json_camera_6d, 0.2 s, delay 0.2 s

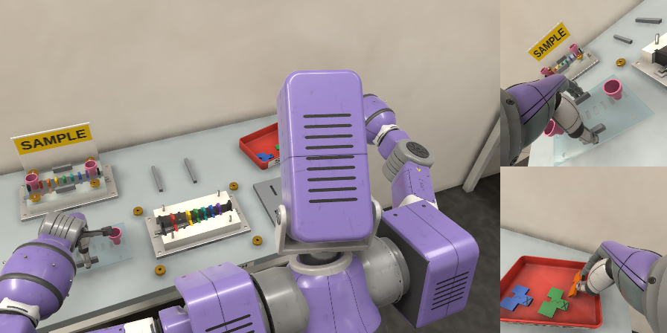R 129 -125 1426, -43 74 51, -37 -66 65, 4, tips 15 33 124, 16 59 125, 7 45 63, -10 44 56. L -396 193 1085, -4 71 70, 37 66 -65, 82, tips 15 2 124, 23 -96 125, 7 -96 125, -10 -43 56. Camera 953, 4 -71 -70
{"right": {"position": [0.129, -0.125, 1.426], "rotation": [-0.826, -0.090, -0.556, -0.368, -0.661, 0.654], "gripper": 0.004, "thumb": [0.015, 0.033, 0.124], "index": [0.016, 0.059, 0.125], "middle": [0.007, 0.045, 0.063], "ring": [-0.010, 0.044, 0.056]}, "left": {"position": [-0.396, 0.193, 1.085], "rotation": [0.928, -0.236, 0.287, 0.370, 0.661, -0.653], "gripper": 0.082, "thumb": [0.015, 0.002, 0.124], "index": [0.023, -0.096, 0.125], "middle": [0.007, -0.096, 0.125], "ring": [-0.010, -0.043, 0.056]}}

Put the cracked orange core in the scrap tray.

{"right": {"position": [0.130, -0.124, 1.426], "rotation": [-0.827, -0.089, -0.555, -0.368, -0.661, 0.654], "gripper": 0.002, "thumb": [0.015, 0.033, 0.124], "index": [0.016, 0.059, 0.125], "middle": [0.007, 0.045, 0.063], "ring": [-0.010, 0.044, 0.056]}, "left": {"position": [-0.396, 0.193, 1.084], "rotation": [0.928, -0.236, 0.287, 0.370, 0.661, -0.653], "gripper": 0.067, "thumb": [0.015, -0.024, 0.124], "index": [0.022, -0.081, 0.126], "middle": [0.007, -0.084, 0.125], "ring": [-0.010, -0.043, 0.056]}}
